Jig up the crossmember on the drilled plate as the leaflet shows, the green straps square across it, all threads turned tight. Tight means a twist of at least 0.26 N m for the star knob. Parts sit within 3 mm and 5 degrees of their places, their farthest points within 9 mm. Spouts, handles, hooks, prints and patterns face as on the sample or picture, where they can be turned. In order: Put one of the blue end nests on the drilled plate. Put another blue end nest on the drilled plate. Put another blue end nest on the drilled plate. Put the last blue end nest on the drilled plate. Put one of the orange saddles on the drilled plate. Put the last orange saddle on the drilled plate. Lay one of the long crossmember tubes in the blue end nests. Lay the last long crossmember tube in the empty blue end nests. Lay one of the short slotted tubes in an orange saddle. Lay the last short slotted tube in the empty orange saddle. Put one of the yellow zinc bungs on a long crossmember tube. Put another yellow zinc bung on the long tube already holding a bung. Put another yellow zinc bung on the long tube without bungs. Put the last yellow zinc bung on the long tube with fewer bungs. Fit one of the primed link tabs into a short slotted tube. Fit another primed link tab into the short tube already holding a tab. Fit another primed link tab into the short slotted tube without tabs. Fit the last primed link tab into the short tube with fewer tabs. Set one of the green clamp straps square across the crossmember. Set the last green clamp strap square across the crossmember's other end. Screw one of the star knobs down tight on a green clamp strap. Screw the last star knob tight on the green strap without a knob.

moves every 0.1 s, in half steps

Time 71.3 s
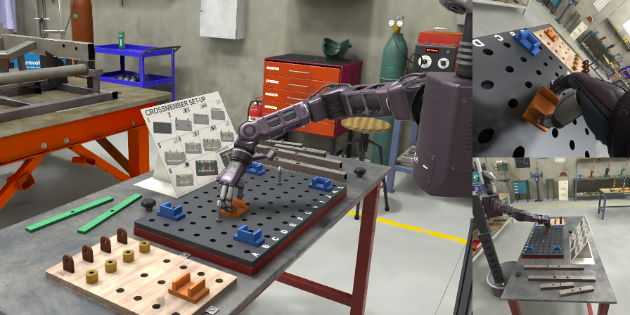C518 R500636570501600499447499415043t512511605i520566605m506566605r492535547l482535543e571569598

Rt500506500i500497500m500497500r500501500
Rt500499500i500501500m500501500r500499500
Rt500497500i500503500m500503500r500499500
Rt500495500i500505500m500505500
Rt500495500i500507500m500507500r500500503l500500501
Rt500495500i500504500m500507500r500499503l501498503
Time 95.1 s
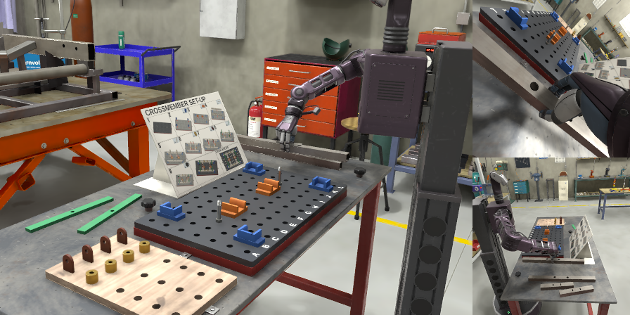C518 R550631696500600500447501415024t514521605i521556606m505557605r492535547l482535543e617555719

R500418496
R500410493
R499402491500498500500
R497392488499496498500
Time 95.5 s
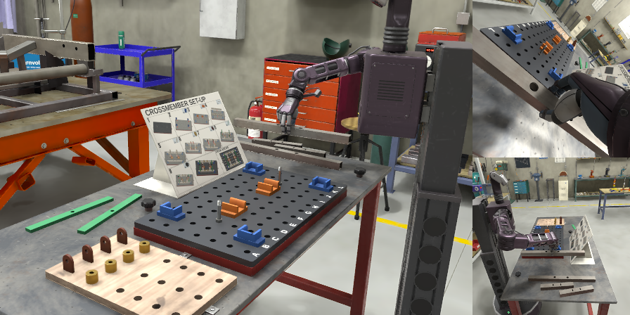C518 R549612695500600500448500415023t513521605i521556606m505557605r491536547l482535543e622553718

R497386483499494498500
R494386471499490498500
R489394453497484499500
R482418429496476498500e453470501
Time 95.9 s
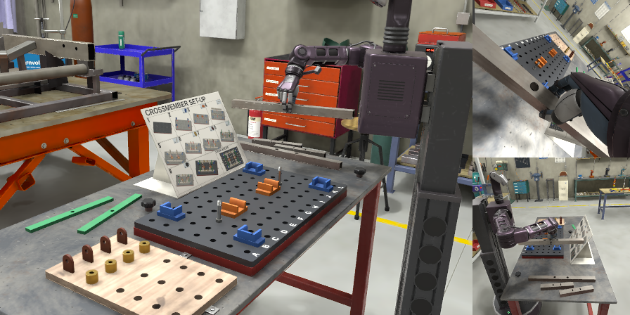C518 R548592688501600499455500411023t513521605i521556606m505557605r491536547l482535543e621549718

R476456404495466496500e427470501
R472484388494460494500e411472497
R472496383494458494500e402474490
R474498382492458495500e394476481
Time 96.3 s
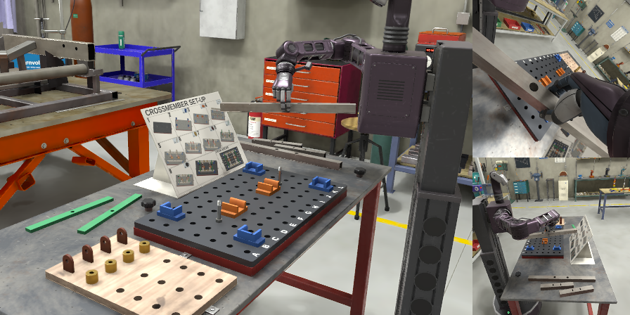C518 R542589667506600497481498402023t513521605i521556606m505557605r491536547l482535543e605543718

R476498383492460495500t504533486i496482493r500501500e394480474
R480498381491460496500e392490466
R481496382491460496500e395494460
R485496382489458497500e397496451
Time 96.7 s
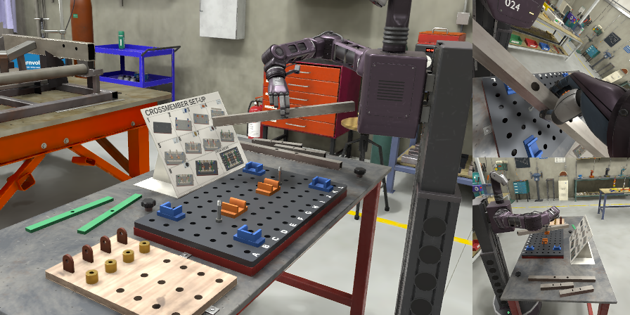C518 R539589647510599494505493400023t513521605i519557606m505557605r491536547l482535543e583541711

R490496381490458499500e397500441
R494494381490460499500e403504436
R499494381490460499500e408508428
R501496381490460499500e411512419
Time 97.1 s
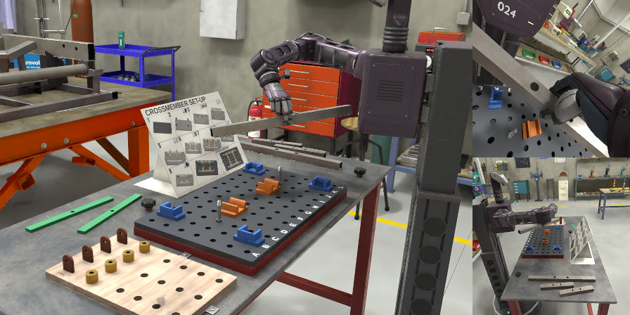C518 R537589621514599490536486408023t513521605i519556606m505556605r491536547l482535543e563541698

R505496384490460499500e416518411
R508494384488462500500e426516407
R512496387488462500500e436514405
R512496391488464500500e444520403
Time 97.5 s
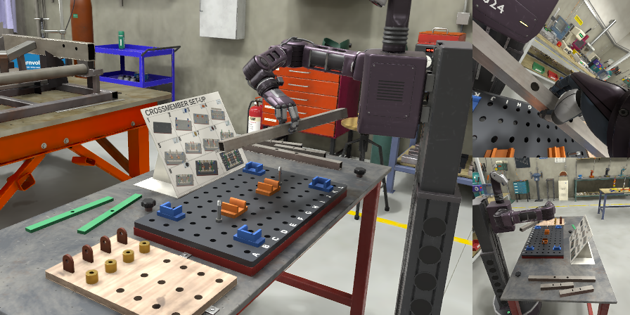C518 R538589601517598488556480420023t513521605i519556606m505556605r491536547l482535543e547544680

R511496397488464500500e452522400
R509504405488468500500e462522401
R509524416490472499500e470530410
R507542436493480500500e481538427
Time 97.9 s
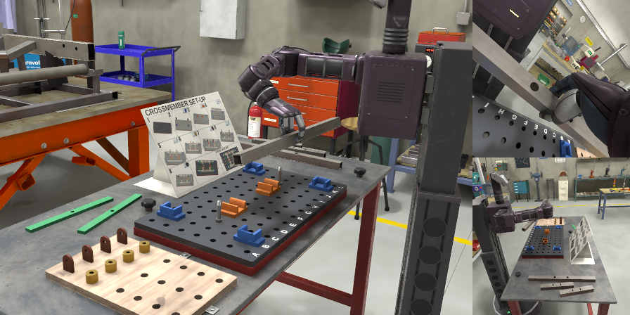C518 R540592580521596485574474438023t513521605i519556606m505556605r491536547l482535543e539550660

R506558456494486501500e491556451
R506570475497492502500e498568471
R503568486498496501500t503533486i498482494m500486494e502558480
R504564491498498501500e503544486
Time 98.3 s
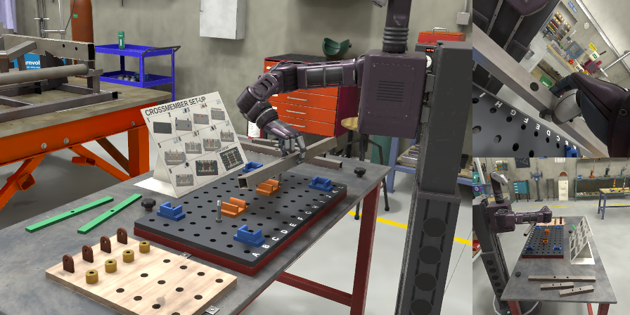C518 R540604575522596484577473443023t513520605i519556606m505556605r491536547l482535543e538561653

R505558492e504540488
R503552493501498502500e508544490
R502548496e510546489
R502542499e508540490
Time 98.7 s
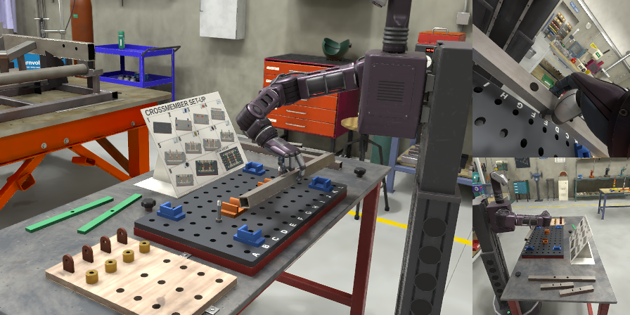C518 R541616574522596484578473444023t513521605i519556606m506556605r491536547l482535543e540571650

R502536499e506524494
R502530499498500501500e504516495
R502526499e502510496
R503520501
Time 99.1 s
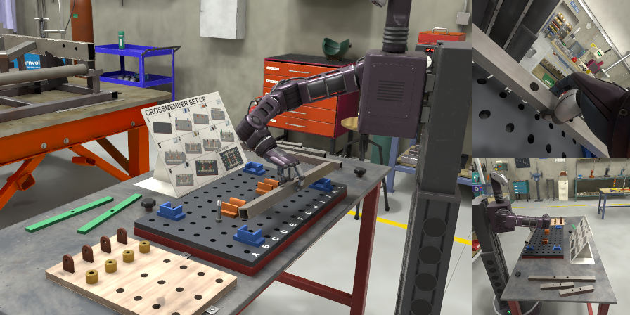C518 R541625574522596483578473444023t513521605i519556606m506556605r491536547l482535543e541575649

R503516501
R502508499t502533486
hold
hold
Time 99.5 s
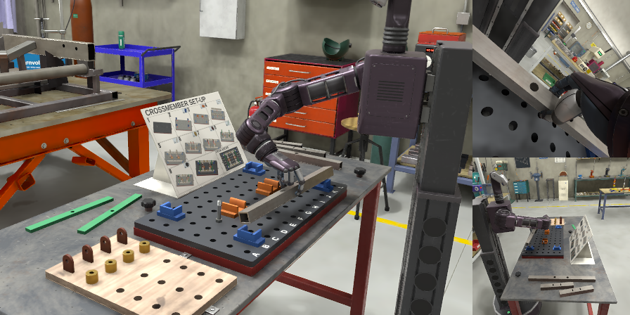C518 R541627574522596483578473444023t513521605i519556606m506556605r491536547l482535543e541577648

hold
hold
hold
hold
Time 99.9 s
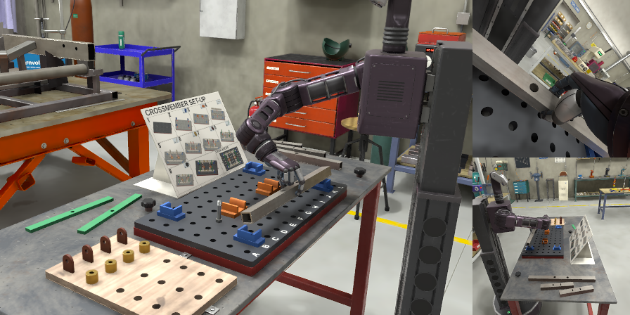C518 R541627574522596483578473444023t512521605i519556606m506557605r491536547l482535543e541577648

R501494502
hold
hold
hold
R502498499
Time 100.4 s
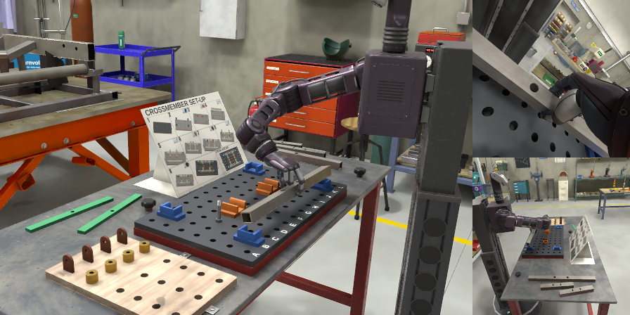C518 R541627574522596483578473444023t512521605i519556606m506557605r491536547l482535543e541577649

R502500499
hold
hold
hold
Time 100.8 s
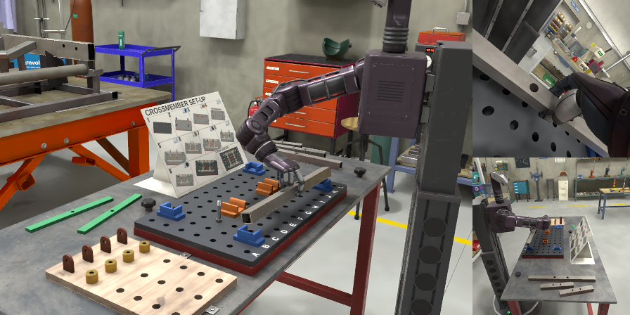C518 R541627574522596483578473444023t512521605i519556606m506557605r491536547l482535543e541577649

R506506499503494501500
R508516497504490502500
R504520500
R498514501
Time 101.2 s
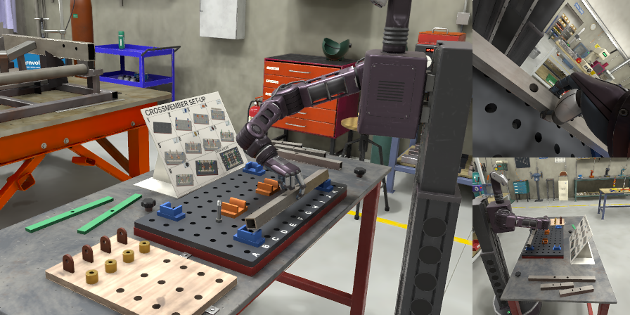C518 R541630574522597486581474447023t511521605i519556606m506557605r491536547l482535543e542578646

R495508503
R492502505t505533486i499483494
R490498506
R492498505501500502500
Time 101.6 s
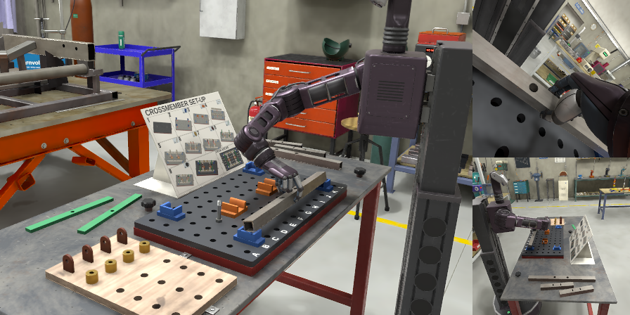C518 R540632575522597486581474447023t512520605i521556606m506557605r491536547l482535543e542579646

R498500501506500510500
R504502500512500519500
R506502499514498522500e497490502
R506502499515498524500e500500500
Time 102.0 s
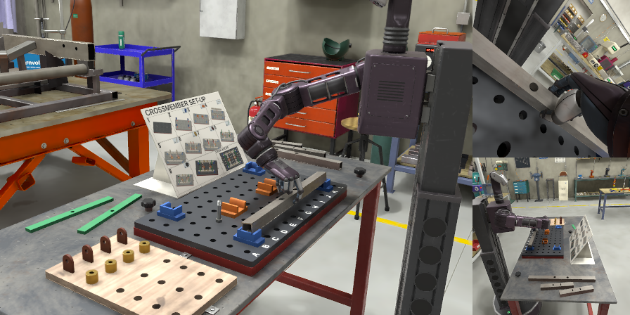C518 R540633575512599492583485446023t513521605i521556606m506557605r491536547l482535543e541577646

R507502496515500524500
R507504496514500522500e501504497
R507506496508500514500e504514495
R508508497e508522497
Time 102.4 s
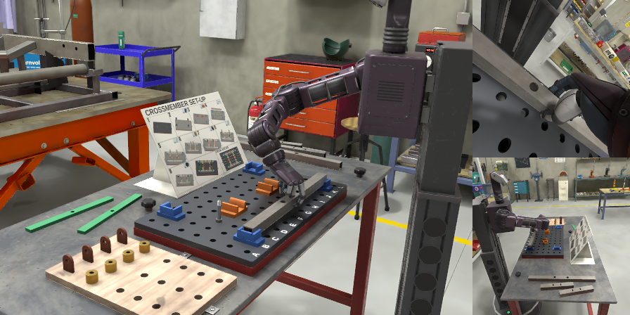C518 R540635575499600501584502445023t513521605i521556606m506557605r491536547l482535543e542579645

R508506497e505512497
R505504497e502504499
R503502498
hold
